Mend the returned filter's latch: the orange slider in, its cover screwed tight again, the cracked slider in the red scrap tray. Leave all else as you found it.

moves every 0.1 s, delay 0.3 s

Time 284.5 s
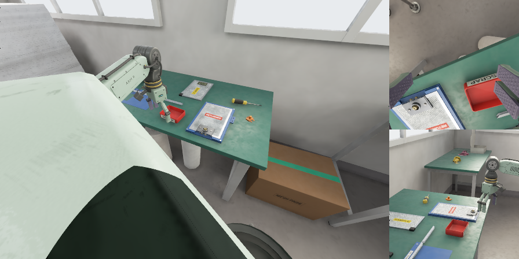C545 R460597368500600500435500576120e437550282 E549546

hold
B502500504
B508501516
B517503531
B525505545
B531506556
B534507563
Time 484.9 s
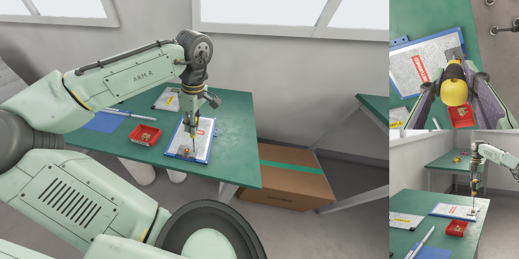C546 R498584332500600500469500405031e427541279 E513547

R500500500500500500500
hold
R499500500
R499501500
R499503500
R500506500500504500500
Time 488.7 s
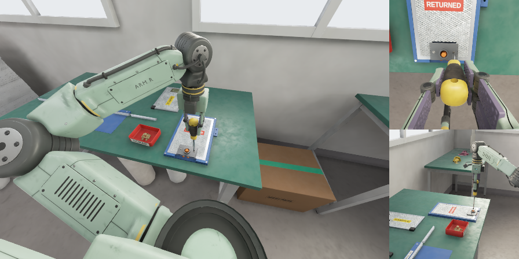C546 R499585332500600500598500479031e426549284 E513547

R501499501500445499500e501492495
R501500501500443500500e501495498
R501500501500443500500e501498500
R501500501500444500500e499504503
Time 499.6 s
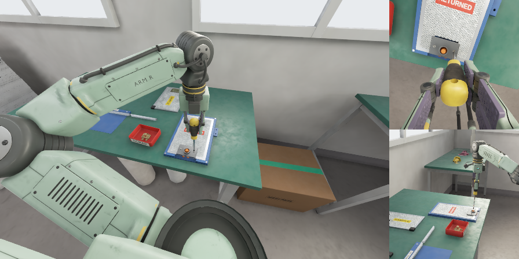C546 R499585331500600500597500523031e427542280 E513547

R501500502500443500500e500502503
R500500502500443500500e501498500
R499500502500443500500e500499500
R499500502500444500500e499504503
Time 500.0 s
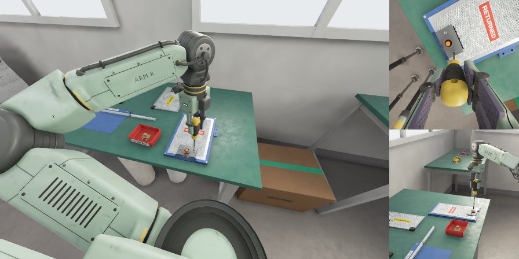C546 R500585332500600500547500588031e428541280 E513547

R500500502500445500500e500503502
R499500502500443500500e500498498
R499499501500444500500e499499498
R498499501500443500500e498502499
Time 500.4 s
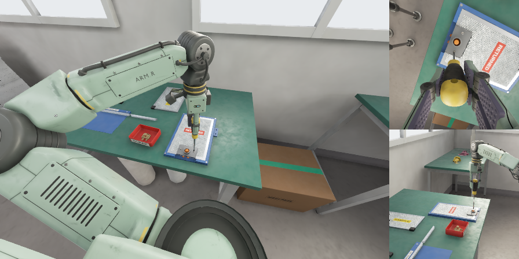C546 R499585333500600500463500593031e428541280 E513547

R498500501500443500500e499499497
R498500500500443500500e499499498
R498500499500444500500e498504500
R499500499500445500500e498504500
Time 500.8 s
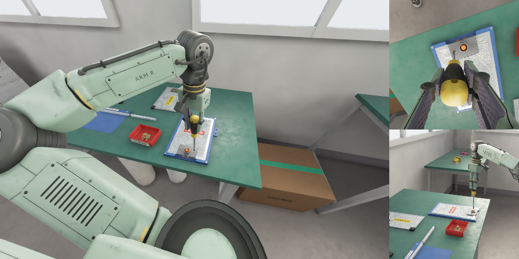C546 R499585333500600500406500533031e428540280 E513547

R499500499500444500500e500499498
R499499499500443500500e500498497
R499500499500443500500e499501499
R499500499500447500500e500496496
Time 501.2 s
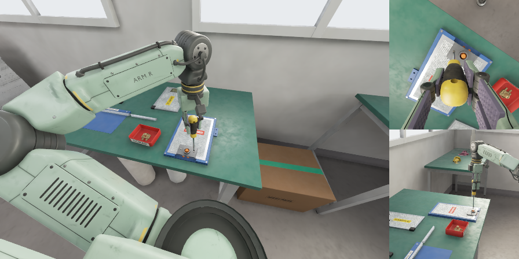C546 R498585333500600500413500451031e427541279 E513547

R499500499500467500500
hold
hold
R500500500500500500500
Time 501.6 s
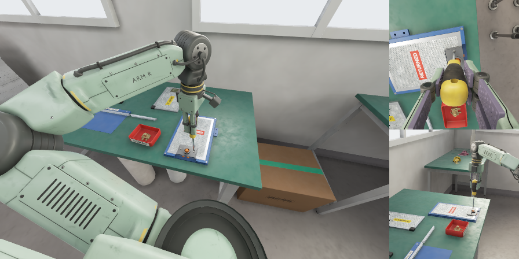C546 R498585332500600500468500405031e427540278 E513547

hold
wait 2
R501501500
R501503500
R500505500500504500500
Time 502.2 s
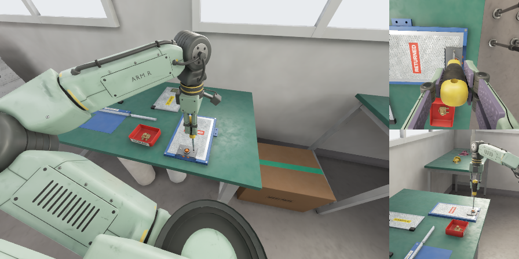C546 R497585332500600500478500403031e428539277 E513547

R500504501500523500500
R501503501500545500500
R501503502500555500500e497527518
R501503502500556500500e499513509
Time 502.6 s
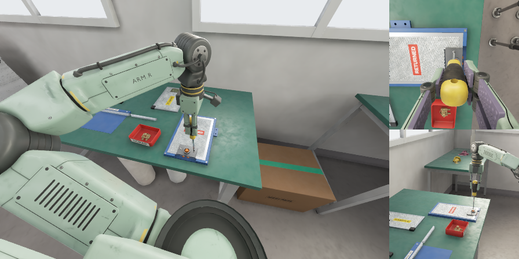C546 R498586333500600500464500407031e427542279 E513547

R502503501500558500500e500502502
R502503501500557500500e500501501
R502503500500557500500e500503502
R502503500500557499500e500500499
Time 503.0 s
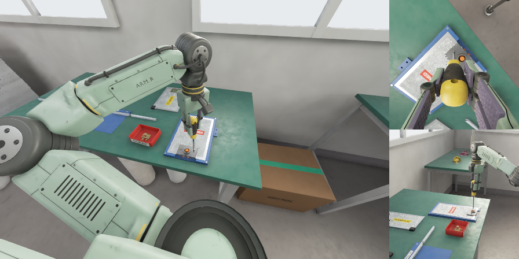C546 R498586333500600500407500464031e427548284 E513547

R502503499499557500500e499504502
R502503499499558500500e500505504
R502503499499557500500e500500500
R502503498499557500500e499501500
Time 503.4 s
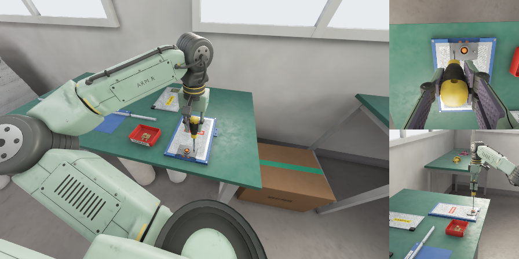C546 R499586333500600501412499548031e427549285 E513547

R501503497499557500500e499502500
R501503498499557500500e499499498
R500503498499557500500e499500498
R499503497499556500500e498505500
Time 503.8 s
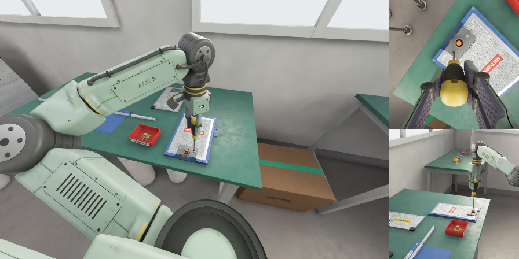C546 R500586332499600501478499598031e427549285 E513547

R499503497499557500500e498503498
R499503498499556500500e499499497
R498503499499558500500e499502499
R498503499499558500500e498503499
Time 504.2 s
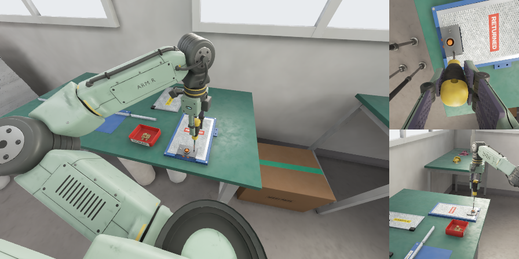C546 R500586332500600501559499581031e426549284 E513547

R498503499499556500500e499500498
R498503499499553500500e499499497
R499503500499533500500e500498498
R499503500499512500500
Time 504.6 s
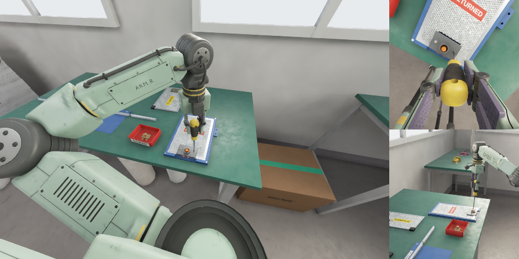C546 R499586331500600501600500507031e426549283 E513547

hold
hold
R500499500
R501496500499496501500
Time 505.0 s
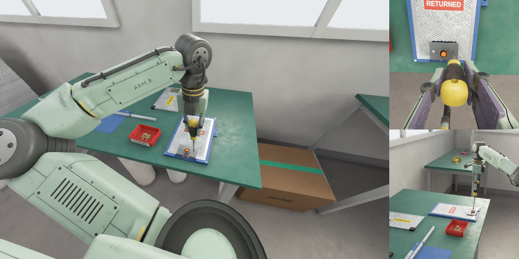C546 R498586331501600501598500478031e426549282 E513547

R502496500499476501500e504483494
R502498500500455500500e505474486
R501499500501445500500e503483490
R501499501500444500500e501495498
R502500502500443500500e501501503
